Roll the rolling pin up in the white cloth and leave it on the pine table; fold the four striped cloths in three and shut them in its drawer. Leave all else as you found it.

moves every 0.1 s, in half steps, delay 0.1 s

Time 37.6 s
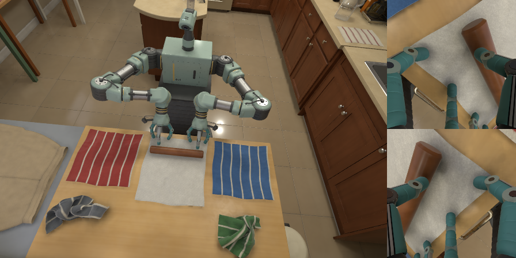C555 R474740402496586449506551586068t500457646i537519646m463520646e407677428 L524740398496586448494448415068t500543646i536479646m464480646e595683416

R504502504t500515497i482491495m518491495 L495498506t500501501i502499501m497498501
R506498505t500493502i510506503m490506503 L495498508
R505498507t500488504i516509506m484509506 L495498506t500510504i514492505m486492505
R506498505t500490503 L495500506
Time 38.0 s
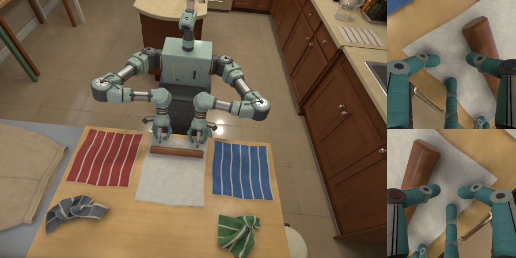C555 R474741402496586449507551586033t500471643i520511642m481511642e408677428 L524740398496586448494448415052t500537646i528484645m471484645e594683415

R506500505t500499501i504503502m495503502 L495500506t500498500i500500501m500500501
R506502505i502503501m497503501 L495500506i499500500
R506502505i498501500m502500500 L495500506t500497499i496501499m503501499
R506504505t500507498i490496498m509496498 L495502506t500490498i487506497m511506497
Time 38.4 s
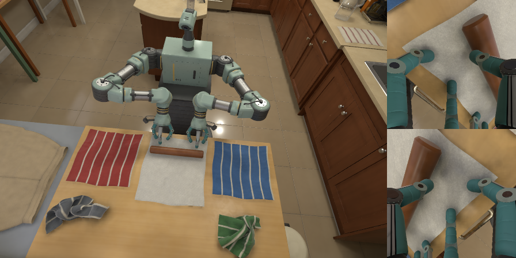C555 R475740402496586448507552585056t500462647i532516646m470516646e409677428 L523740398496586448494448415059t500538647i533482647m468482647e593683415

R506504505t500514496i481492494m517491494 L495502506t500484495i480511493m519510493
R506502505t500522492i473486488m526486488 L495500506t500477492i472516487m528516487
R506500505t500516495i481490492m519490492 L495498506t500485496i483510493m518510493
R506498505t500493504i512507506m488507506 L495498506t500509504i513493506m487493506
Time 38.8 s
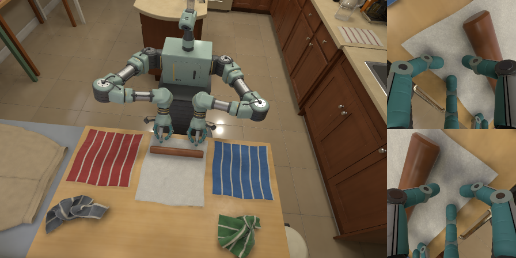C555 R476741403496586449506551586014t500479641i511506639m489506639e410677427 L522741399496586448494448415011t500518641i510494638m490494638e592683415

R506498505t500489506i517510509m482511509 L495498506t500514507i518489510m482489510
R506498505 L496500504t500512505e494494499
Rt500497501 L496500504
Rt500500499i505503502m496503502 Lt500499499
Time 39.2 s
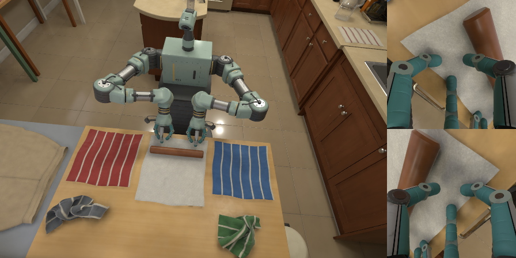C555 R477741403496586449507552585036t500471646i522512645m478512645e411677427 L522741399496586448494448415039t500529647i523486646m477486646e592683414

Rt500501500i504504502m495503502 Li502498501m497498501
Rt500501500i505504502m495504502 Li502498501
Rt500499501i505505502m495504502 Lt500501501m497498501
R500502502i505505502m494504502 Li502498501m496498501
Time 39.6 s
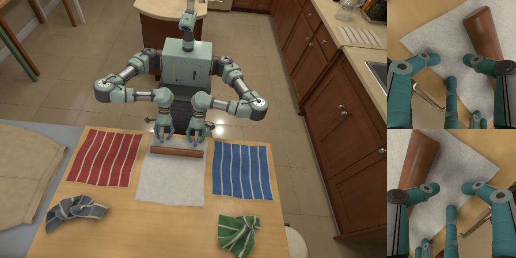C555 R477741403496586448507552585039t500471647i524513646m476513646e411677427 L521741399496586448494448415040t500529647i525486646m476486646e591682414

Ri505505502m494504502
Ri505506502m494505502 L500498502i503497501
Ri506506502 L500496502
R500502500m494505503 L500496500m497497501
R500502498i506506502m493505503 L500496496
R499504494i506507503m493505503 L501496494
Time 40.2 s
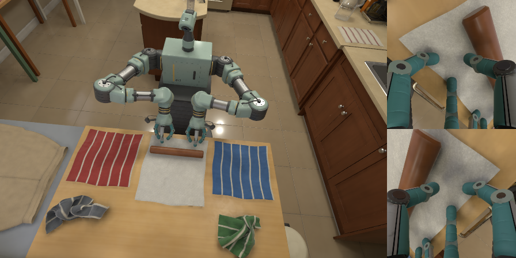C555 R477741403496586448506552585041t500471647i525514646m476514646e411677427 L521740399496586448494448415044t500529647i526485647m474485647e591682414

R499504492 L499498492
R499504490i506506502m493505502 L499498490
R499506490m493505502 L499500490i499501500
R497506488i507504502 L499500490m500501500
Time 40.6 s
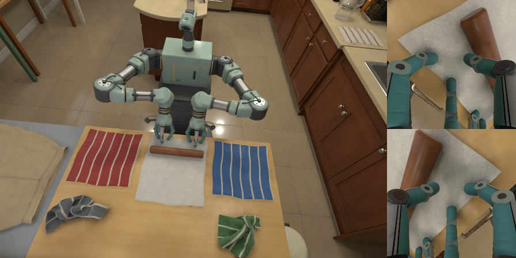C555 R477740402496586449507551586044t500471647i525516646m474515647e411677427 L521740398496586448494448415045t500529647i527484647m473484647e591682415

R497508488 L499500490
R497508488 L499498490m501501500
R497508488i506502502m495503501 L499498490
R497508488 L499498492m501500500
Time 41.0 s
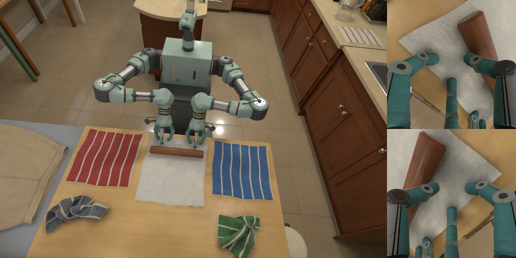C555 R477740400496586449506551586044t500471647i526516647m474516647e410678427 L521740396496586448494448415044t500529647i526485647m473485647e592682415

R497508490i505502502 L499498492m501500500
R497508492m495502502 L499498494
R497506492 L499498494
Ri504502502
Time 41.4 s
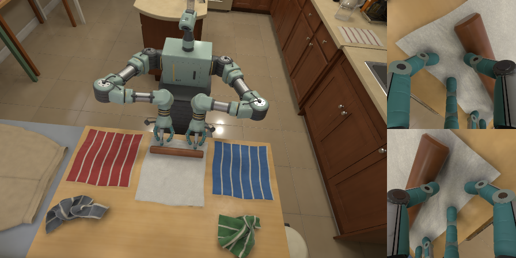C555 R477740399496586449507551586044t500471647i526515647m474516647e410678427 L521740395496586448494448415043t500529647i526485647m474485647e592683415

Rm496502502
hold
hold
Ri503502502m497502501 L500498500502500500500i499501500m501501500
R498506498508500499500 L500498500508500501500
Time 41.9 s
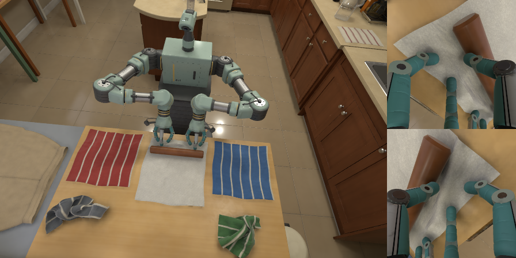C555 R477740399496586449506551586044t500471647i526515647m473515647e410678427 L521740395496586448494448415043t500529647i526485647m474485647e592683415

R498508498516500500500m498502501 L500500500516500500500
R498508498524500499500i503503501 L500500500524500499500
R498508498526500499500i502503501 L498502500527500497500
R498508498528500497500m499503501 L500500498528500497500
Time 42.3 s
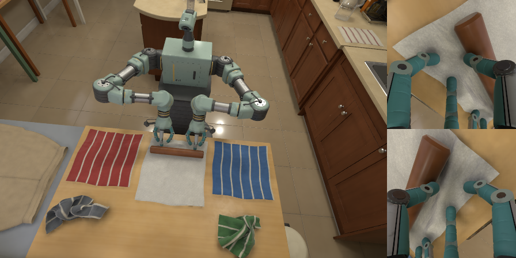C555 R477741398497590456507544589043t500471647i526513647m473514647e409678427 L521740395497590456494456411041t500529647i525486647m475486647e593683415

R498506500528500497500 L498502500528500497500
R498506500530500497500i501505501m499504501 L500502500528500499500i500499500m500499500
R498506502530500497500 L500502500528500499500
R498506502530500497500i501506501m500505501 L500502500528500499500i501498500
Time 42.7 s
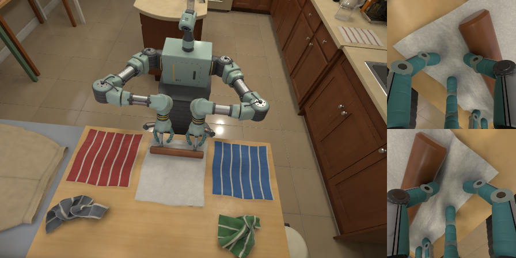C555 R477741398498595470507530595043t500471647i526513647m474513647e409679427 L521741395498595470493470405041t500529647i525487647m475487647e592684415

R498506502528500497500 L500502500528500497500
R500508502528500497500i501506501 L500502500528500497500i501497500m499498500
R500508502528500497500 L500504500528500497500
R500508502530500497500 L500504500528500497500
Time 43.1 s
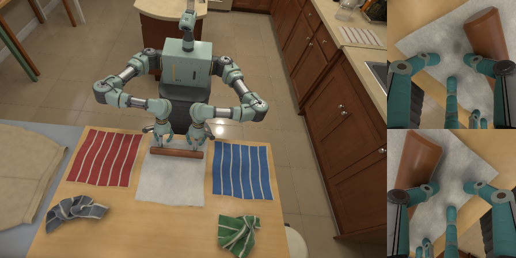C555 R477741398499599484507516599043t500471647i525515647m474515647e410680427 L521742395499599485493485401041t500529647i525486646m475486646e591684414

R500508502528500497500t500501500 L500504502527500497500
R500506502522500498500 L500502502520500498500
R500506504 L500502502m499498501
Rm499502500 Lt500500499
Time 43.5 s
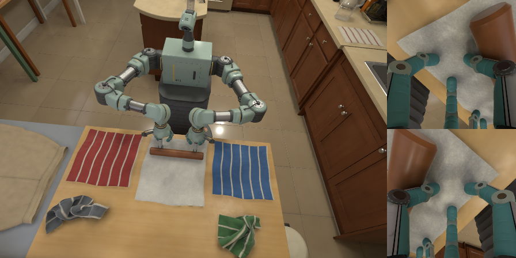C555 R477742398500600498508501600042t500472647i525516647m475516647e412681426 L521742395500600499493499400041t500529647i525485646m475486646e589685414

Rt500499500i502502501
hold
Ri502501501 Li501499501m499497501
Rm499500501
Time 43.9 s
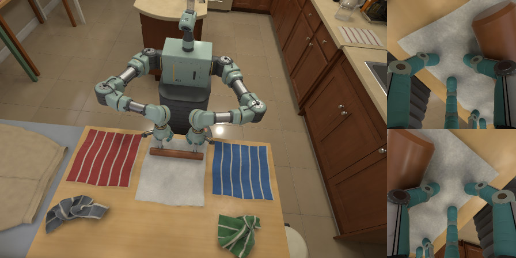C555 R477742398500600500508500600043t500471647i525516647m475516647e412681426 L521742395500600500493500400041t500529646i525485646m475486646e589685413

Ri502501501 Lt500501501
Rt500502500i500499500m501499500 Lt500500501i499500501m500499501
R498504500t500505498i495496498m505496498 Lt500498500i496502499m504502499
Rt500511496i487491495m512492495 L500502500t500491497i487507495m513507495
R498504498t500518493i478486489m521486489 L500502498t500484494i479512490m521512490
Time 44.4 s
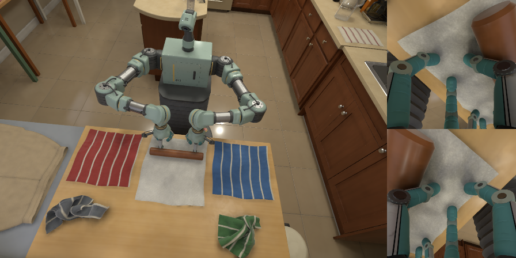C555 R477742399500600500508500600040t500473646i524515646m476515646e412681426 L521742395500600500493500400040t500528647i524486647m476486647e589685413

R498500496t500522490i473484484m526484484 L500500496t500479491i475514486m525515486
Ri480488488m520488488 L498496496t500482492i480512488m520512488
R500496498t500507498i492496497m508496497 Lt500509505i512493508m488493508
R500496498t500502501i496499500m503499501 L498496498t500512507m487490509
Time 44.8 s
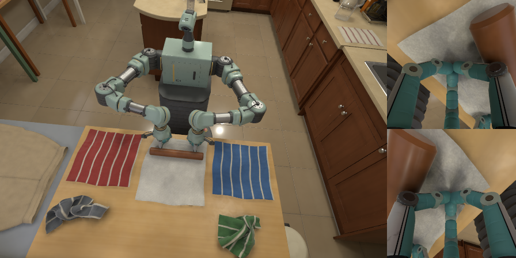C555 R477743398500600500508500600000t500491639i505502637m495502636e412681426 L521743394500600500493500400000t500510639i506498638m494499638e589685413

R500498496t500500502i499501502m500501503 L500498498t500509506i511492508m489492508
R498498496t500502501i499500502m501501503 L500498496
R498498496t500503501i499500503m501501503 L500500496t500499501i500500501m500500501
R498498496t500502500i500501502m500501502 L500500496t500496499i497502499m503502499
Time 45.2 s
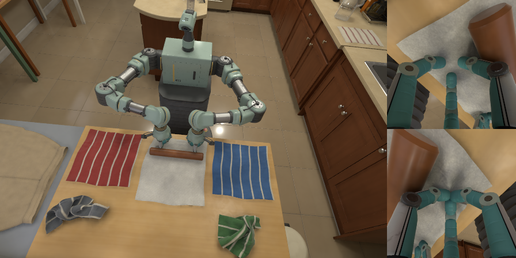C555 R477743397500600500508500600000t500490643i506503641m493503641e412681425 L521742394500600500493500400021t500519646i516491646m484491646e589685413

Rt500499501i503503503m496503503 L500500496t500492497i492505496m508505496
R500498496t500495502i507504504m493505504 L500500496t500487494i485509491m515509491
Rt500494503i506503503m495504504 L498500496t500484492i481511488m519511488
R500498498t500493503i505503503 L498498496t500484491i480512486m520511486
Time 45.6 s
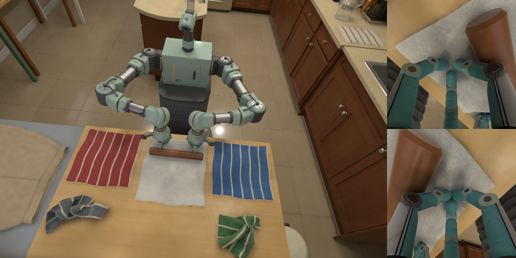C555 R476743396500600500508500600007t500489644i509506645m489506645e413681425 L521743393500600500493500400000t500509642i506496641m493496641e588685413

R500500498t500497502i502501502m499500502 Lt500505505i506496506m495496506
R498502496t500502499i496498498m503498498 L500498496t500503502i501499502m499499502
R498502496t500510496i488493493m511493493 Lt500506504i506496505m494496505
R498502496t500517491i479487486m520488486 L500498496t500501501i501499501m499499501
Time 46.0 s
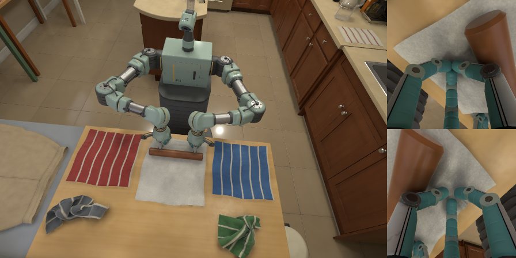C555 R476742396500600500507500600009t500487646i510507646m489506646e413681425 L521743392500600500493500400002t500510645i508496644m492496644e588685413

R500500496t500519488i477486481m523487481 L498498496t500494498i492504496m508504496
R500498496t500517489i478487482m522488482 L498498496t500485492i481511487m519511487
R500498496 Lt500479486i474515478m526515478
Rt500517489 L500498498i476514480m524514480
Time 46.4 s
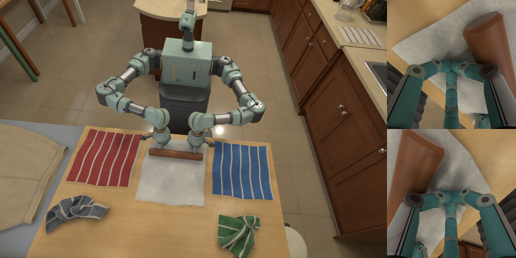C555 R476743394500600500508500600000t500493643i505502642m494502642e413681425 L521743391500600500493500400000t500507644i506497643m494497643e588684413

R500498498 L500498498t500504503i504497504m496497504
R500498498 L500498498t500502503i502499504m498499504
Lt500501503i501499503m499499503
Lt500498501i498501501m502501501
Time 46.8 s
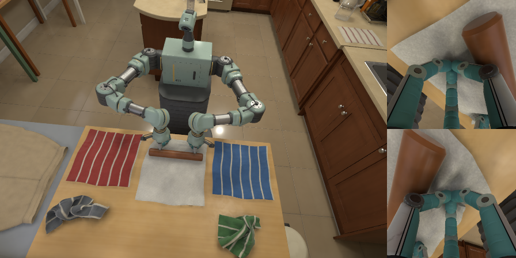C555 R476743394500600500508500600000t500493643i505502642m494502642e413681425 L521742390500600500493500400001t500509646i507496646m493496646e587684413

Lt500496501i497502501m504502501
Lt500495500i496502500
Lt500494500i495503500m505503500
Lt500493499i494504499m506503499
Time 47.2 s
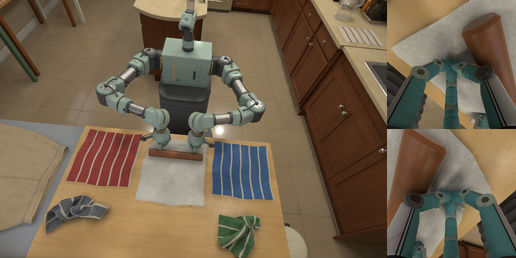C555 R476743394500600500508500600000t500493643i505502642m494502642e413681425 L521742390500600500493500400000t500507648i506496648m495497648e587684413

Lt500487493i485509490m515509490
Lt500476485i473516478m528516478
Lt500470479i465520468m535521468
Li466520469
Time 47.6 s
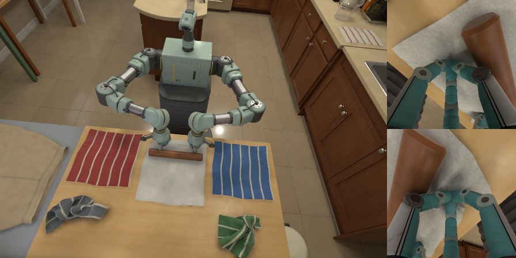C555 R476743394500600500508500600000t500493643i505502642m494502642e413681425 L520742390500600500493500400000t500506648i505497648m495497648e587684413

hold
hold
Lm534520469
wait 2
R500496502 L502502502
R500492502 L502498502
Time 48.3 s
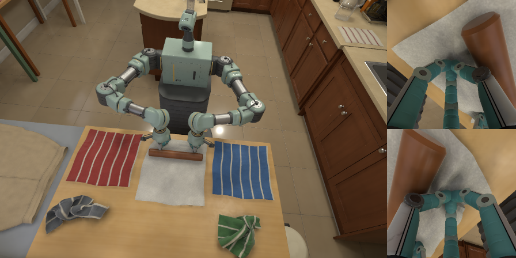C555 R476743394500600500508500600000t500493643i505502642m494502642e413681425 L520742390500600500493500400000t500505648i505497648m495497648e587684413

R500488502 L502492504
R500482502 L502486504i467519470m533520470
R500478502 L501480506t500479485i474515477m526516477
R500478502 L501478508t500505496i499501493m501501493
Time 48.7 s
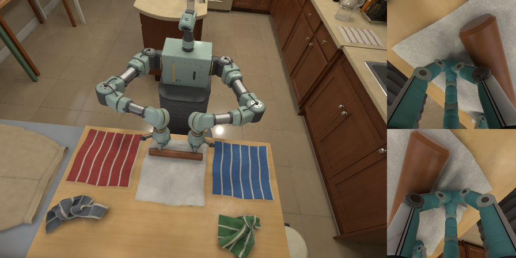C555 R476741394500600500508500600000t500493643i505502642m494502642e413679425 L521741390500600500493500400000t500505648i505497648m495496648e587683413

R500478502 L501478510t500529500i520489499m480489499
R500480502 L501478512t500530500i525485500m470483499
R502480502t500498503i502502504m498502504 L501478512t500523501i527483502
R502480502 L502480514t500516499
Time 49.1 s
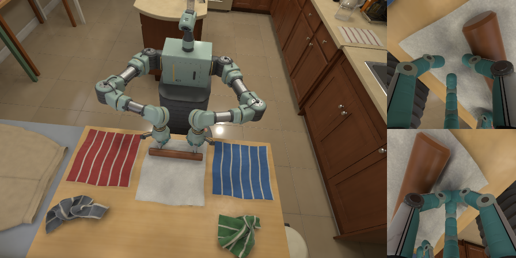C555 R476738394500600500508500600000t500493643i505503642m494502642e413678425 L521738392500600500493500400040t500531647i523487647m476486647e588682413

R502480502t500499503i501501504 L502480516t500509499
R500482502t500503501i498498501m502499501 L502482518i504498500m497498500
R500484504t500505500i496497500m504499500 L500484516t500501500
Rt500506499i495497499m504498500 L501488512
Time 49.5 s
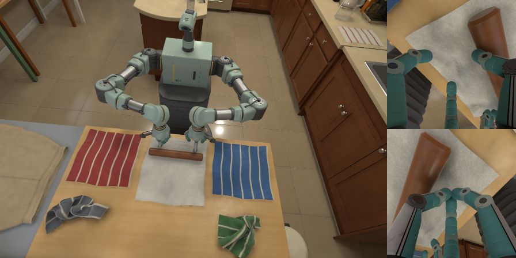C555 R476735394500600500508500600000t500492648i507504648m492504647e414676426 L521735394500600500493500400066t500542646i535480647m465480646e589680414

R500492502t500507499i494496499m505498500
Rt500504498i495497497m504498498
Rt500505497m505497497 L500498504
Rt500503498i497497497m504498498
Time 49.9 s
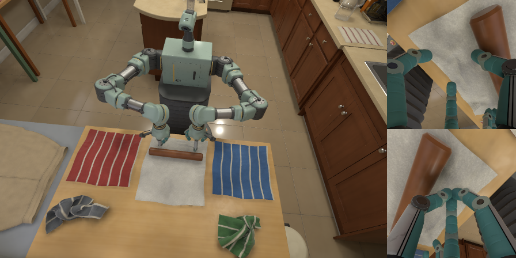C555 R476735394500600500508500600000t500493648i506504648m493504648e414675426 L521734395500600500493500400066t500541647i535480647m465480646e589679414

Rt500506497i494496496m507496497
Ri493495496m507496496 L500498502
Rm507496496
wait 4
Ri493496496
hold
hold
hold
Rt500505497i494496496
hold
hold
R500498504500506500500t500503498i495497497m504498497 L500496500500492500500t500504500i504498500m496498500
R500498504500516500500t500490500i507504500m493505500 L500496500500484500500
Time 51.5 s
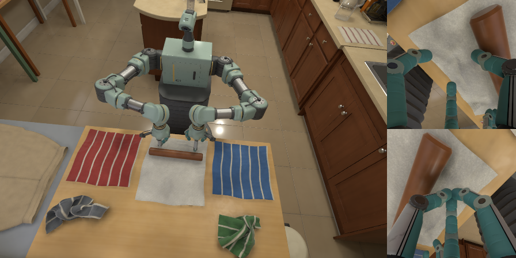C555 R476735394500600500508500600000t500493647i506504648m494504647e414675426 L521734395500600500493500400067t500542647i536479647m464479646e589679414

R499498506500526500500t500472500i523513500m477514500 L498498496500474500500
R499498506500536500500t500469500i530517499m476515500 L498498496500464500500
R499498506500542500500t500477499m476514499 L497498494500458500500
R499498506500546500500t500486499 L499498494500454500500
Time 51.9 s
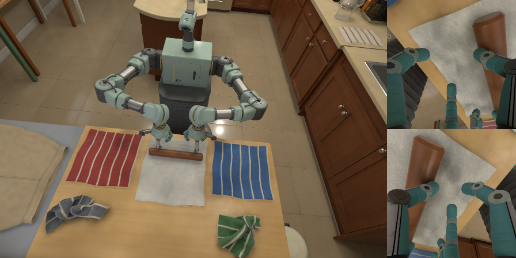C555 R476735394500600500524500597054t500464647i531518647m472517647e413676426 L521734394500600500510500400074t500545647i539478647m461478646e588680414

R499498506500546500500t500491499 L499498494500454500500
R499500506500546500500i502501500m497501500 L499500494500454500500
R501500506500546500500t500499500 L498500496500454500500
R501500506500546500500t500502500 L498500496498454500500
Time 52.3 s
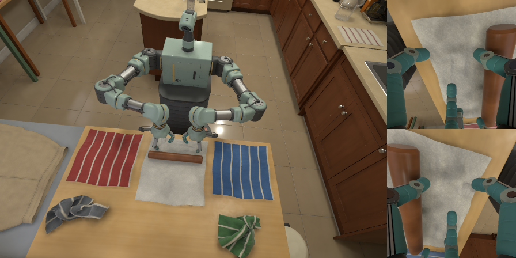C555 R476735395500600500547500588069t500456646i537521646m464521646e413678426 L521735392500600500534500406074t500545647i539478647m461478646e588682413

R499498506500546500500 L498500496498454500500
R499500506500546500500 L498500496500454500500
R500500504500546500500 L498500498500454500500
R500502504500546500500 L498502498500454500500
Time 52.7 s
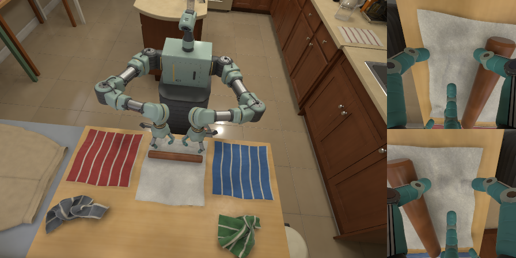C555 R476735395500600500568500574068t500458646i537521646m464521647e413680426 L520735391500600500556500417074t500545647i539478647m461478646e587683413

R500502504500546500500 L500502500500454500500
R500502504500546500500 L500504500500454500500
R500502504500544500500 L500504500500456500500
R502506502500540500500 L500506500500460500500
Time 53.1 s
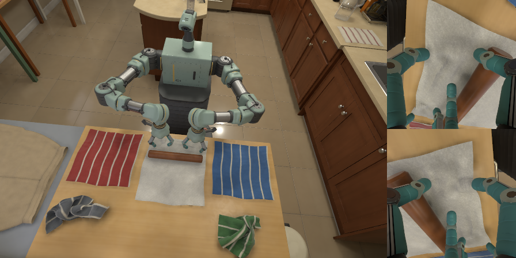C555 R476736395500600500584500555068t500458646i537521646m464521647e412682425 L520736391500600500575500434074t500545647i539478647m461478646e587685413

R502518502500528500500 L500518502500472500500
R502530502 L500530502
R500534502 L500532502
R500530502 L502528502
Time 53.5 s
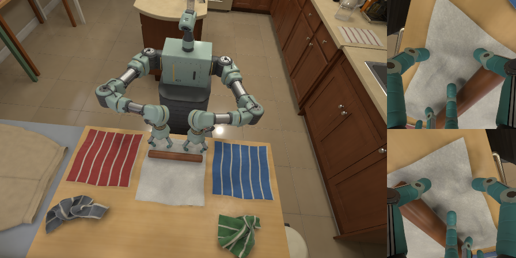C555 R476739395500600500590500544068t500458646i537521646m464521647e412684425 L520739391500600500582500443074t500545647i539478647m461478646e586688413

R500522502 L502518504
R500516502 L500512502
L500506502
hold
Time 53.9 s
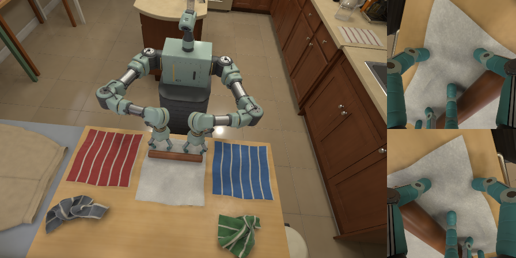C555 R476742395501600500590500544068t500458646i537521646m464521646e412687425 L520742391500600500583500444074t500545647i539478646m461478646e587691413

R500508502m499501500
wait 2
Rt500503500i496498500m504498500 Lt500497500i497502500m503501500
Rt500510499i488493498m512493498 Lt500493499i492505499m508504499
R498508502t500516497i480489495m520489495 Lt500497500i496502500m504502500
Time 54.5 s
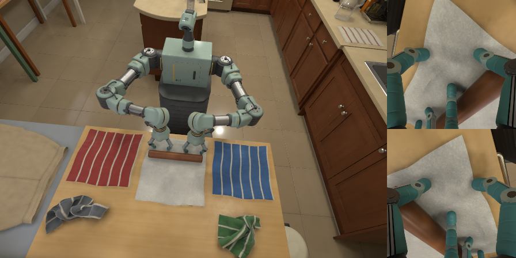C555 R476742395500600500590500544067t500458646i536521646m465520646e412687425 L520742391500600500583500444072t500544647i538478646m461478646e587691412

R498508502t500516496i480489494m520488494 Lt500501500i501499500m500500501
Rt500511498i488494497m513492497 L502502500t500502501i502498501m499500501
R500504502500500500500t500505501i497498501m503498501 L502502500i502498501
Rt500501502i502501503m499501503 Li500499501m500501501
